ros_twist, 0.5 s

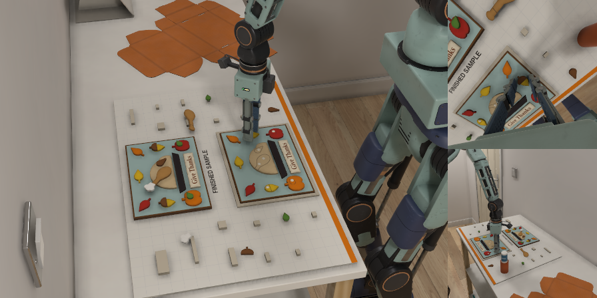R 417 -93 40, 0 0 -100, -53 -85 0, 33. Base. Camera 711 1060 1018, -14 -74 -66, -98 20 -1

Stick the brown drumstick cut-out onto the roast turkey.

twist: {linear: {x: 0.017, y: -0.017, z: 0.051}, angular: {x: 0.00, y: 0.00, z: -0.14}}
gripper: {position: 0.033}
cmd_vel: {linear: {x: 0.000, y: 0.000}, angular: {z: 0.000}}
